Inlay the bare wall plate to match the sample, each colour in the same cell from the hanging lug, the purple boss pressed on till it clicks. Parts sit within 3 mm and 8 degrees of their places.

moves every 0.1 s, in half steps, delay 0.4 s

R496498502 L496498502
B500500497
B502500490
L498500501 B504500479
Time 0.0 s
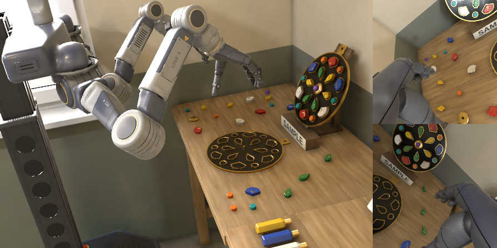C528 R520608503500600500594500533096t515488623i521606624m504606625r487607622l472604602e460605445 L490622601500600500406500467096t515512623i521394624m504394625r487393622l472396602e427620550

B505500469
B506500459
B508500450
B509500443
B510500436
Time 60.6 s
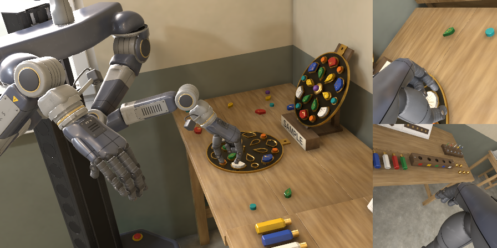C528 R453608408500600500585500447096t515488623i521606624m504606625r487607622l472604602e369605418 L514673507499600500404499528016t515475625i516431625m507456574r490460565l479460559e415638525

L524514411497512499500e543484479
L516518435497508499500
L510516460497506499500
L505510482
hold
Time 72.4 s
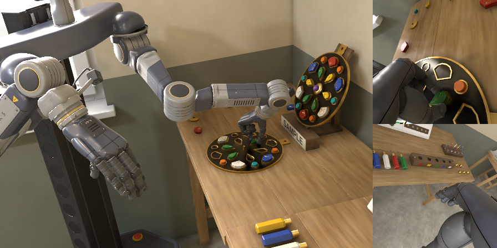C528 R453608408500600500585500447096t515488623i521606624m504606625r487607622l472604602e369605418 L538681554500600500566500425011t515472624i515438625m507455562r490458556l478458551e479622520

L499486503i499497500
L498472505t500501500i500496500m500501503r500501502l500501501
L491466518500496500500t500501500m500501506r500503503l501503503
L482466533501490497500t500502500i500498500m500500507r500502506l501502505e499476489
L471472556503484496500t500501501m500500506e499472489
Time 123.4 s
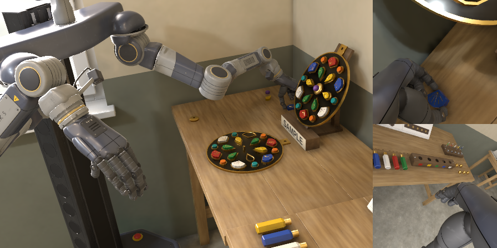C528 R453608408500600500585500447096t515488623i521606624m504606625r487607622l472604602e369605418 L583683614500600500401500511019t515477624i515429625m506457574r490459566l478461559e508627562

L496500502t500495499i501507498
L496492502t501488497i502513496m500500497r500500497l500500498
L496480500t501482495i502517495l501500497
L484466494500508500500m500500497r500500497e503486488
L463462487500518500500t501482495m500500497r500500497l501499498e499488480
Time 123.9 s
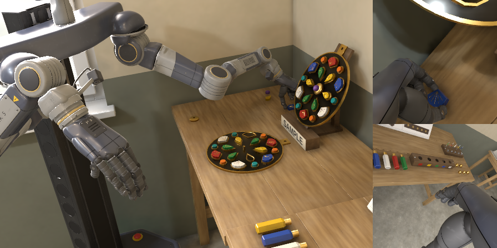C528 R453608408500600500585500447096t515488623i521606624m504606625r487607622l472604602e369605418 L583683613500600500401500511016t515475624i515432626m506457574r490459566l478461559e508627562

L439464474500528500500m500500497r500500497l501500498e492500473
L420470463500538500500m500500497l500500498e485510469
L407480449500550500500m500500497r500500497l500500498e480516467
L401488436500556500500e473524466
L403494427499558503500m500500497r500499497l500499498e468528464
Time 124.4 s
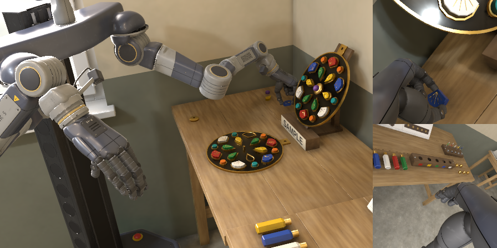C528 R453608408500600500585500447096t515488623i521606624m504606625r487607622l472604602e369605418 L577676611500600500402500520013t515473624i515433625m507456570r490459562l479460556e508626560

L410498419499558503500e462528463
L418500411499558503500e456528459
L427502406498556501500m500499498r500499499l500499498e451528457
L440506411498550501500e451526461
L454512422499542503500e460510462
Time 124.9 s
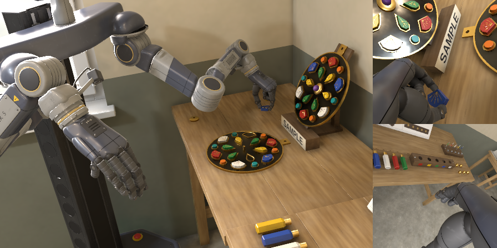C528 R453608408500600500585500447096t515488623i521606624m504606625r487607622l472604602e369605418 L550672592501600501426500568013t515473624i515433625m507456565r490459558l479459553e499633547

L468516442499530503500r499499499e470502470
L480516463498520501500e478504482
L490518485498510501500
L496518497
L498512501
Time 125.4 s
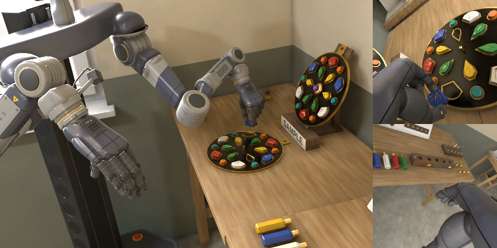C528 R453608408500600500585500447096t515488623i521606624m504606625r487607622l472604602e369605418 L536674571501600501459499591014t515473624i515433625m507455563r490458557l478458551e488637538

hold
hold
hold
L499504503500502500500
L499508503500504500500
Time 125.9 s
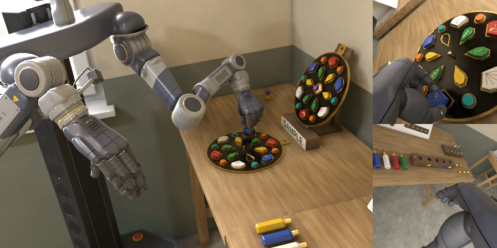C528 R453608408500600500585500447096t515488623i521606624m504606625r487607622l472604602e369605418 L534678568500600500465500594014t515473624i515433625m507455563r490457556l478458551e484639535

L499510503
L501510502t501487497i502512497
L501508502t500496499i500504499
Lt500501500i500499500
L499502503t500502500i500498500
Lt500503500i500497500
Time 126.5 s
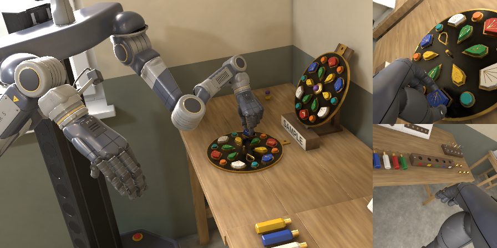C528 R453608408500600500585500447096t515488623i521606624m504606625r487607622l472604602e369605418 L534680568500600500466500594014t515473624i515433625m507455563r490457556l478458551e484640536

Lt500504500i500496500
hold
Li500497500
Li500499500m500501503r500501502l500501501
L498496501t500501500m500500506r501503503l501503503
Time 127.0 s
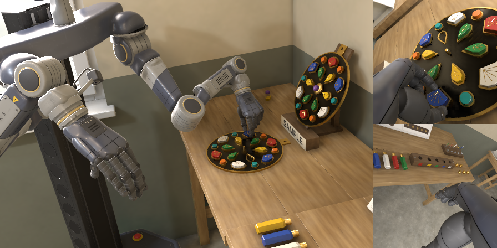C528 R453608408500600500585500447096t515488623i521606624m504606625r487607622l472604602e369605418 L534681568500600500466500594018t515476624i515430625m507455563r490457556l478458551e484640536

L498486501m500500506r500502506l501502505
L500474504t500497500i500504500m499500509r500501509l501501508
L506466517501498497500t500496500m499501506r500500506l500500506e524476500
L513466536500494496500t500498500i500503500r500500504e538462502
L523474558503488492500t500496499i501505499m500500501e544470519
L531486578506482488500t500490498i501511498m500500498r500499498l500500498e542486537
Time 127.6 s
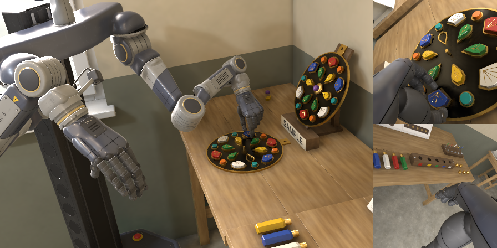C528 R453608408500600500585500447096t515488623i521606624m504606625r487607622l472604602e369605418 L534680568500600500466500594023t515479624i515427625m507456568r490460559l479461553e484640536

L537494596507480486500t500499500i500502500m500499500r500499500l501500500e542494551
L541498605507478486500t500495499i500505499m500500499r500500499l501500499e543494557
L542500606508478485500t500506501i499494501m500500502r500500502l500500501e539492559
L544500605510478484500t500504501l500500501e534492557
L544498605511476486500r500500501e529492557
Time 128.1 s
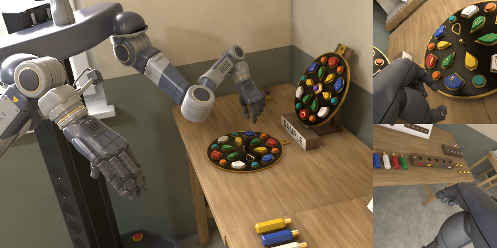C528 R453608408500600500585500447096t515488623i521606624m504606625r487607622l472604602e369605418 L540673582507600504456500590009t515471623i516436624m506457573r490460565l478461558e496633543

L541500605511476486500e527490556
L543500604511478486500e522490556
L542502602511478486500e518492556
L539508592512480488500e512496548
L533514578511482490500e507500539
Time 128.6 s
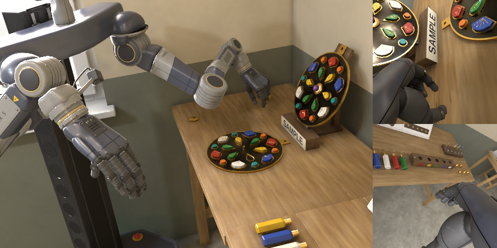C528 R453608408500600500585500447096t515488623i521606624m504606625r487607622l472604602e369605418 L552673609517598513440500580016t515475624i515432625m506457574r490459566l479461560e504631557

L522518556510486493500e502502528
L514516533506492495500
L507510514
hold
hold
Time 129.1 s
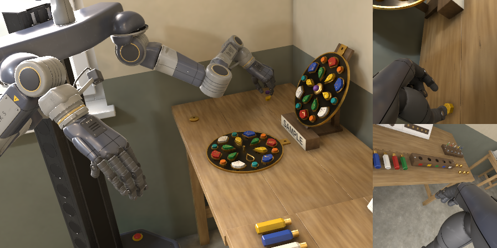C528 R453608408500600500585500447096t515488623i521606624m504606625r487607622l472604602e369605418 L563675636523594527425500566016t515475624i515431625m506457574r490460566l479461560e509629572

hold
hold
hold
hold
L497498499
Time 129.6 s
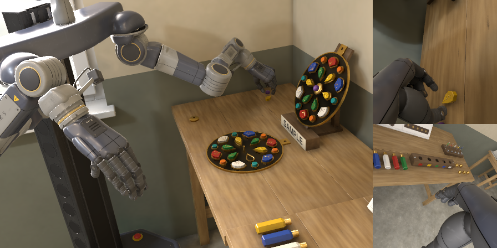C528 R453608408500600500585500447096t515488623i521606624m504606625r487607622l472604602e369605418 L565677640524592530423500564016t515475624i515431625m506457574r490460566l479461560e509630575

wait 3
L498518501
L497534499500502500500t500496500i500504500
L498530501t500495500
L498518501t500495500i500505500
L498508501t500496500i500505500
L498502501t500496500i500505500
Lt500496500i501505500
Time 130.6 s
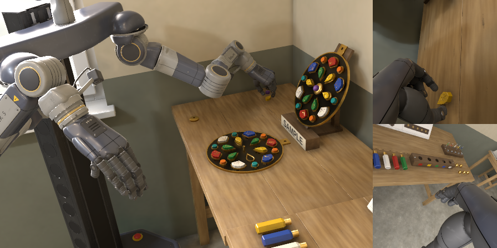C528 R453608408500600500585500447096t515488623i521606624m504606625r487607622l472604602e369605418 L565681640525592530424499565014t515474624i515433625m506457574r490460566l479461560e507632575

Lt500496500i501506500
L496502502500500500500t500498499i501505499
Lt501491497i502511496m500500498r500500498l500500498
L499502503t502485495i503517494m500500497r500500497
L499492503t502483494i503517493l501500497
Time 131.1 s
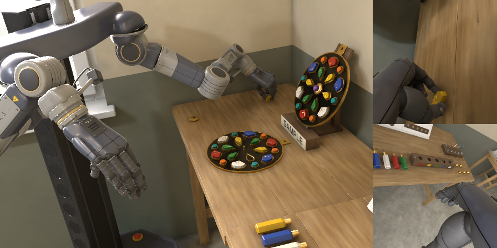C528 R453608408500600500585500447096t515488623i521606624m504606625r487607622l472604602e369605418 L565683640525592530424500565007t515469625i515437626m506457574r490460566l479461560e507633575

L496480500m500500497r500500497l501499497
L491468482500496500500t501488497i501511497m500500497r500500497e505490473
L487464460500492500500t500493498i500507498m500500497l500500498e499492447
L481466432500486500500t501492498i501508498m500500497r500500497l500500498e484500415
L472470409500478500500t501490497i502510497m500500497l500500498e465504390
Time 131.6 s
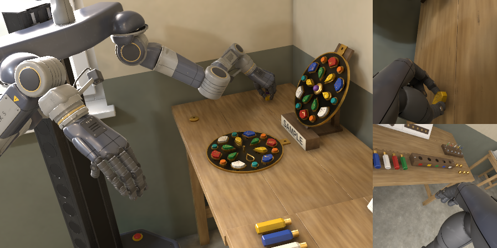C528 R453608408500600500585500447096t515488623i521606624m504606625r487607622l472604602e369605418 L565681640525592530424500565005t515468624i516439625m506457571r490460563l479461557e507632575

L465480390500474500500t501488497i502512496m500500497r500499497l500499498e443508372
L461488381500472500500t501486496i502514495m500500497r500499497l500499498e424506368
L462492379500472500500t501485496i502515495m500500497l500499498e406498372
L462496379499472503500t502483494i503516494r500499498e392488381
L461500377499472503500m500499498l500499499e382476392
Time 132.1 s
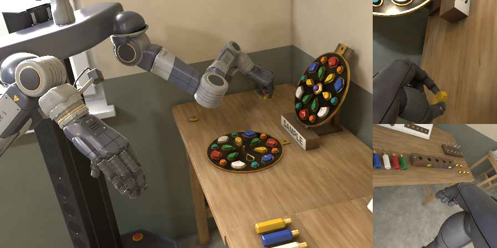C528 R453608408500600500585500447096t515488623i521606624m504606625r487607622l472604602e369605418 L560673623521592533415500553005t515468624i516439626m506456567r490460559l479460554e504632557

L463500376500472500500r499499499e374462403
L463500376500474500500t502484495r499499499e376444417
L464500378499474503500
L464500382499472503500
L466500388500474500500
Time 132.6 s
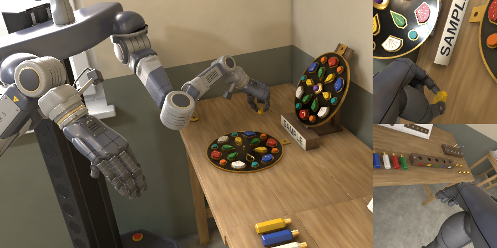C528 R453608408500600500585500447096t515488623i521606624m504606625r487607622l472604602e369605418 L548672586511592538403500526005t515467624i517439625m506455563r490458556l478458551e470628518

L468500391500476500500
L470500395500476500500
L471500403500476500500
L474506413500476500500
L476512427500480500500
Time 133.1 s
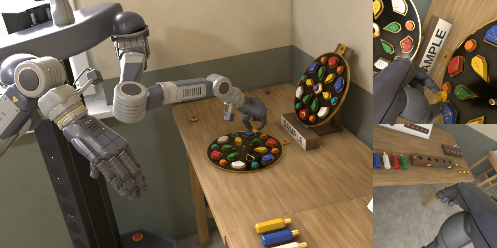C528 R453608408500600500585500447096t515488623i521606624m504606625r487607622l472604602e369605418 L538673556502592539400500504005t515467624i517439625m506455563r490458556l478458551e446612507

L482516449500486500500e490518507
L491518471498492501500
L496520491t503486496i501514496r500499500
L498516501t503488496i501512496
Lt502493498i500507498
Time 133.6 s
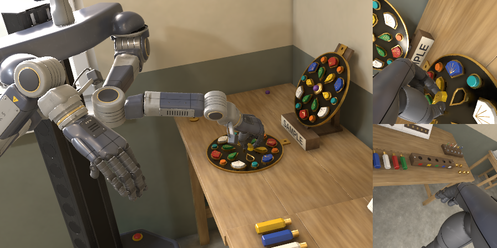C528 R453608408500600500585500447096t515488623i521606624m504606625r487607622l472604602e369605418 L531675530494592539401501484005t515467624i517439625m506455563r490458556l478458551e430615508

hold
Lt500493498
hold
hold
hold
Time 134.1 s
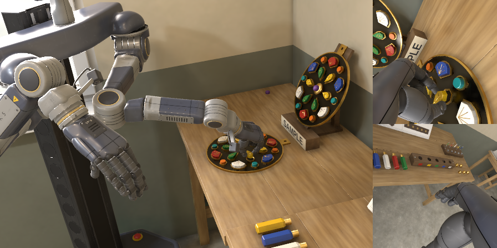C528 R453608408500600500585500447096t515488623i521606624m504606625r487607622l472604602e369605418 L530678529493592538402500482006t517468624i515438626m506455563r490457556l478458551e431616509

L502498504
hold
hold
L499500503
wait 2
L499504503500508500500
L500510504500518500500t499493498m500500501r500500501
L500514504500514500500
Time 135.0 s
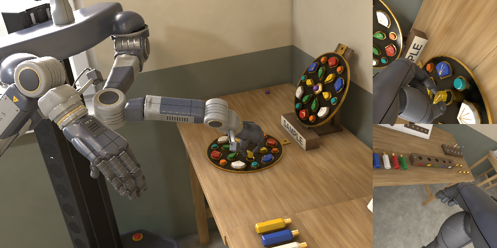C528 R453608408500600500585500447096t515488623i521606624m504606625r487607622l472604602e369605418 L530678529493592538402500482006t517468624i515438626m506455563r490457556l478458551e431616509

L499514503t499494498i501506498
L498508501t500498499i500502499m500500499r500500499
L499504503t501500500i500499500m500500499r500500499
L499502503t501502500i500498500
Lt501503500i500496500
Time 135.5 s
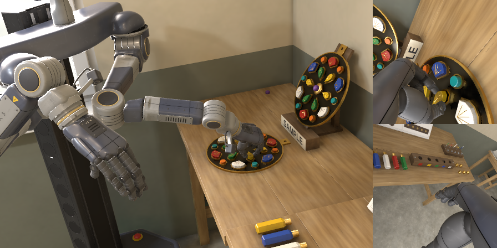C528 R453608408500600500585500447096t515488623i521606624m504606625r487607622l472604602e369605418 L531681529496592539400500491006t516468624i515438626m506455564r490457557l478458551e430617509

Lt501504500i500495500
Lt500504500i500494500m500499503r500501504l500501501
Lt499505500i499497500m500501504l501502505
Lt499505501i500499500m500500506r500502507l500502504
L499498503t499504501m500501505l501502504
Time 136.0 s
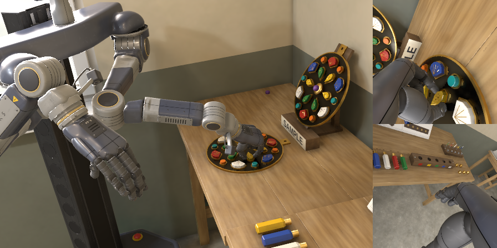C528 R453608408500600500585500447096t515488623i521606624m504606625r487607622l472604602e369605418 L530681529496592539400500491010t516471624i515436625m506455563r490457556l478458551e430618509

L499486503t499501500m500500503r500500503l500501504
L499474503t500499500m500500503r500500502l500500502
L499478503t500498500r500500502l500500502
L499488503t500497500i500503500m500500505r500501502l501500502
Lt500495500i500504500
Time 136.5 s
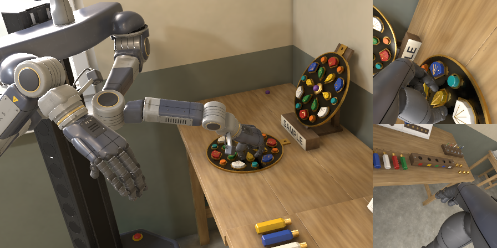C528 R453608408500600500585500447096t515488623i521606624m504606625r487607622l472604602e369605418 L530681529496592539400500491017t515476625i515432625m506456569r490459563l478461556e430617509

L500498504t500495500i500504500
L498500505t500496500i500505500
L498502505t500496500i500505500e504496498
Lt500496500i500505500
L499502503t499496500i500505500
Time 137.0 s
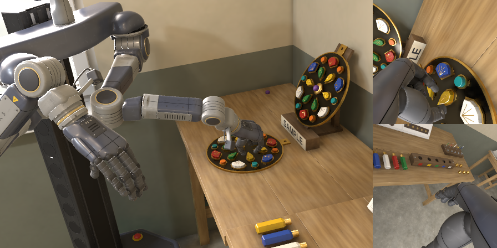C528 R453608408500600500585500447096t515488623i521606624m504606625r487607622l472604602e369605418 L530677529496592539400500491012t515472624i516434625m507456574r490460566l479461559e429616509

L499506503t500496500i501505500
L499510503t500496500
L499510503t501496499i501504499m500500499
L499508503t501490497i502510497m500500497r500500498l500499498
Lt501489496i502511496r500500497l501500497
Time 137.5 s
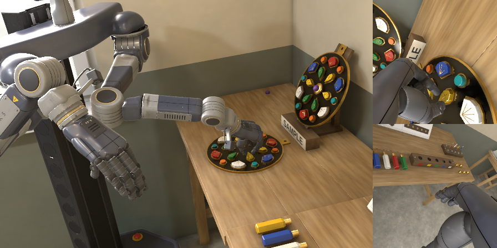C528 R453608408500600500585500447096t515488623i521606624m504606625r487607622l472604602e369605418 L530678530496592539400500491002t515466624i516441626m507456575r490460566l479461559e429615509

L499502503t501489496i502512495m500500497
L496488502m500500497r500500497l501500497
L496470502t500491497i501510496m500500497r500500497
L496472502t500496499i501507498m500500497l500500498
Lt500494498i501508497m500500497r500500497l500500498
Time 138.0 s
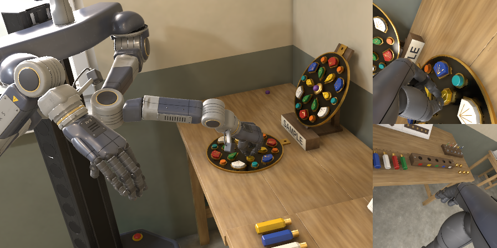C528 R453608408500600500585500447096t515488623i521606624m504606625r487607622l472604602e369605418 L530679530497592539400500491000t516460623i517446625m507456572r490460564l479461557e429616509

Lt499504502i499496502m500500506r500500504l500500504
L502500504i499496501r500499505l499499504
Lt500503501
Lr500500502l500500502
Lt500501500i499498500
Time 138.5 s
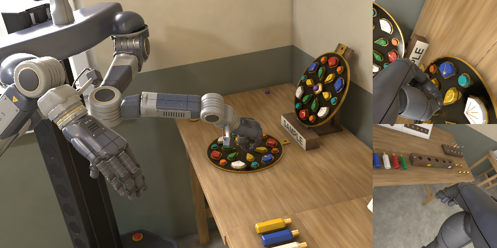C528 R453608408500600500585500447096t515488623i521606624m504606625r487607622l472604602e369605418 L530675530496592539400500491000t515459623i517448624m507456568r490460560l479461554e429614508

Lt500510502i499487502
Lt499526503i498469503
Lt500542500i499460500
Lt501538498i500471498r500500501
Lt501526496i501479495
Lt501513497i501488497
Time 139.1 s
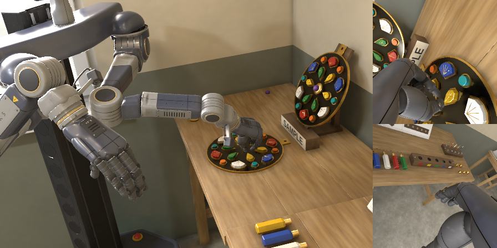C528 R453608408500600500585500447096t515488623i521606624m504606625r487607622l472604602e369605418 L530675530496592539400500491000t515464625i516441626m507456575r490460565l479461559e429614508

Lt500506498
hold
L495500509500496500500t500489501i500514502
L489500523497488499500t500484501i500516501e497496499
L478502546493478499500t500484497e496496500
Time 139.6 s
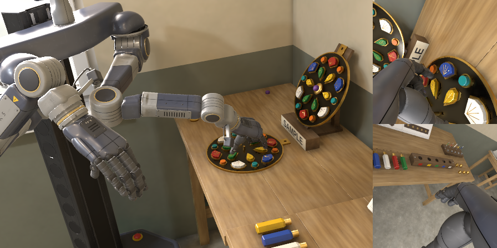C528 R453608408500600500585500447096t515488623i521606624m504606625r487607622l472604602e369605418 L530675530496592539400500491068t515509624i515397624m507456575r490460566l479461559e429614508

L466504569490466498500t500488491i500511488e494498501
L456506590489456496500t500487483i500512482e494498501
L449506602487448495500t500490488i500509488e500498500
L445504608488444494500t499496499i500503499m500500499r500500499e504502500
L446502610489444492500t500499497i501501498r499500500e512496497
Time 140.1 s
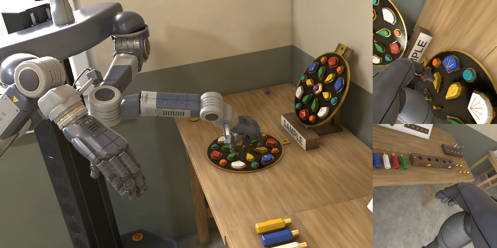C528 R453608408500600500585500447096t515488623i521606624m504606625r487607622l472604602e369605418 L526676537492593535402500478047t515495623i515410625m507456575r490460566l479461559e428614509

L444500611489444492500t500499499i501502498r500500499e519494493
L443498609489444492500t500494496i501506496m500500497r500500498l500500498
L443500609490444489500t500491498i501509498r500500497l501500497
L442500612492444488500t500501498i499499499m500501501r500500501l500500501
L442500612494444487500i499495499l500500502e568512499
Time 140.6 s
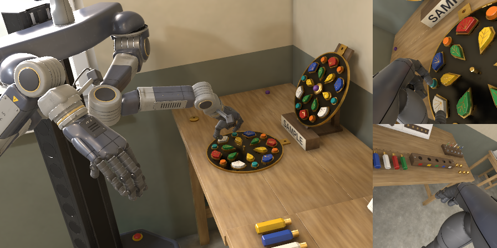C528 R453608408500600500585500447096t515488623i521606624m504606625r487607622l472604602e369605418 L513677561485597519422501438031t515485612i516421612m507456574r490460566l479461559e428613508

L443504609496444487500r500500502l500500502e581516503
L444508602498446487500e586526512
L450514590499454489500
L461516572500464491500
L473518550501474493500
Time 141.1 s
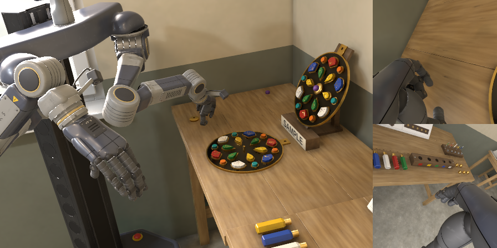C528 R453608408500600500585500447096t515488623i521606624m504606625r487607622l472604602e369605418 L498677591490599503465500406026t516482607i516425608m507457574r490460566l479461559e442614507

L483514530501484497500
L493506512
L497502504
hold
hold
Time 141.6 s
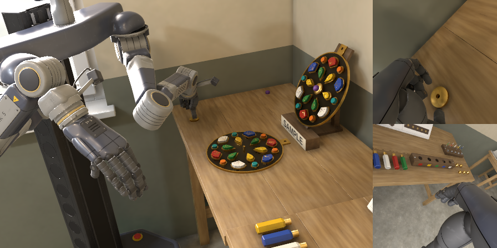C528 R453608408500600500585500447096t515488623i521606624m504606625r487607622l472604602e369605418 L486681613500600500506500400030t516484607i516422608m507457574r490460566l479461559e462624513

L501516502
L501532502
L500530504
L499520503t501498499i501504500
L501512502t501496499
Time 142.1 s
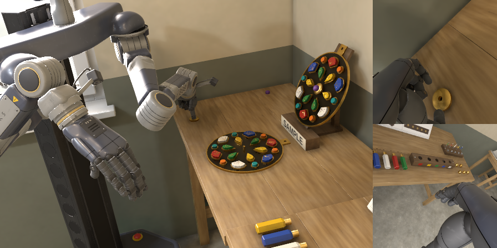C528 R453608408500600500585500447096t515488623i521606624m504606625r487607622l472604602e369605418 L485682613500600500507500400030t516484607i516422608m507457574r490460566l479461559e462624513

L501506502t501496499i501505500
Lt500495500i500505500
hold
Lt500497500i500505500
Lt500499500i500502500
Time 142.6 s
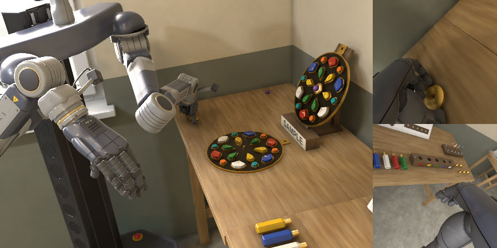C528 R453608408500600500585500447096t515488623i521606624m504606625r487607622l472604602e369605418 L486688613500600500507500400027t516483606i516424607m507457574r490460566l479461559e462626514

Lt501494499i501507498m500500498r500499498l500500498
Lt501489497i502511496m500500497r500500497
L498502501t501488496i502513495m500500497l501500497
L499496503t501486496i502514495m500500497r500500497
L500486500i502515495m500500497r500500497l501499498
L507474488500508500500m500500497l501500498
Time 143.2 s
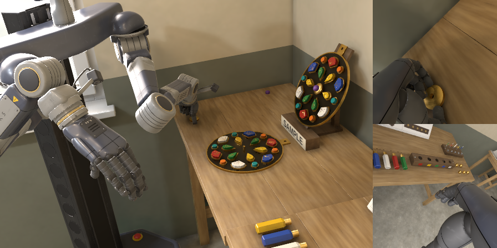C528 R453608408500600500585500447096t515488623i521606624m504606625r487607622l472604602e369605418 L486688614500600501507501400021t516479606i517429607m507457573r490460565l479461558e462626514

L518468469499520498500m500500497r500500497l500500498
L532466447499534498500
L543470428500544500500t501485495m500500497r500500497l500500498
L553476415500552500500
L559482405500558500500m500500497r500499498l500499498
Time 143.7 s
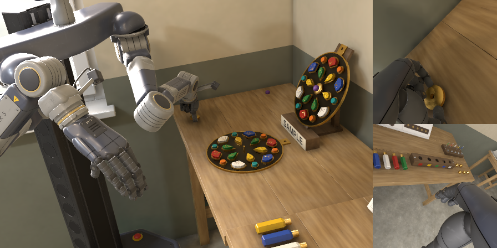C528 R453608408500600500585500447096t515488623i521606624m504606625r487607622l472604602e369605418 L487684611500600500503500400021t516479607i517429608m507457569r490460561l479460555e461624513

L562486402498562501500
L561488400498562501500
L559494401499560498500m500499499r499499499l500499499
L560498403499560498500
L562500402498560501500e487516506
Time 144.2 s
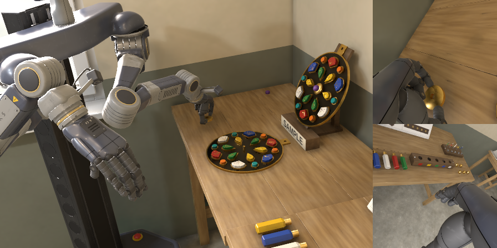C528 R453608408500600500585500447096t515488623i521606624m504606625r487607622l472604602e369605418 L501677588500600500457500410021t516479607i517429608m507457565r491460558l479460552e439616508

L560502403498560501500m500499499r500498499e501518506
L554506414499554498500e506524508
L544510430499544498500
L531514450497532499500
L521518470497520499500
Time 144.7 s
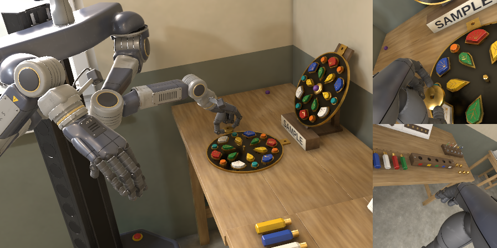C528 R453608408500600500585500447096t515488623i521606624m504606625r487607622l472604602e369605418 L518676560499600500414500449021t516479607i517429608m507456563r490458557l478459551e428617509

L509518487497510499500
L502518499
hold
hold
L499500503
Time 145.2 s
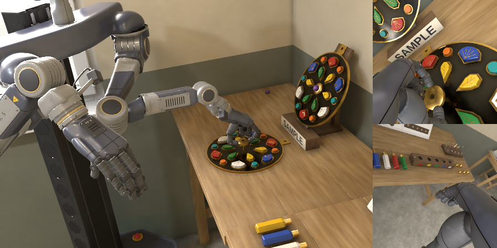C528 R453608408500600500585500447096t515488623i521606624m504606625r487607622l472604602e369605418 L527680544500600500402500479022t516479607i517429608m507455562r490457556l478459551e430624512

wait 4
L501502502
L501508502
L499512503
L499514503
L499516503t501489496i502511496
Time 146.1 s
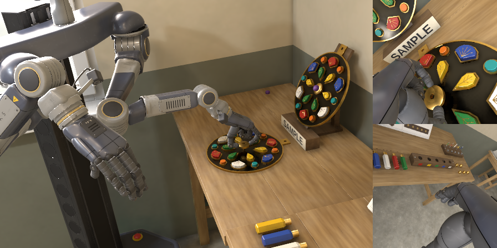C528 R453608408500600500585500447096t515488623i521606624m504606625r487607622l472604602e369605418 L527682544500600500402500480022t516479607i517429608m507455562r490457556l478459551e430625512

L499512503t500496499i500504499
Lt500501500i500499500
Lt500502500i500498500
L499500503t498504500i500496500
Lt498505501i499496500
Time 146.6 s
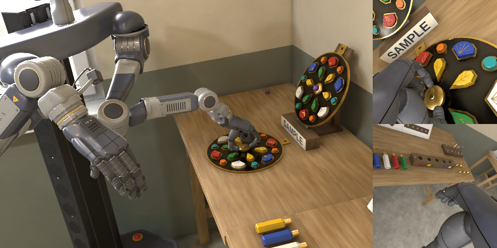C528 R453608408500600500585500447096t515488623i521606624m504606625r487607622l472604602e369605418 L528685544500600500402500480022t516479607i517429608m507455562r490457556l478459551e430627513

Lt499503500i499495500m500501505r500502504l500500503
Lm500501506r500501503l500501503
Lt501501499m500500506r500502507l501502506
Lt501500499m500500506r500500504l500501503
Li500499500m500500506r500500504l500500503
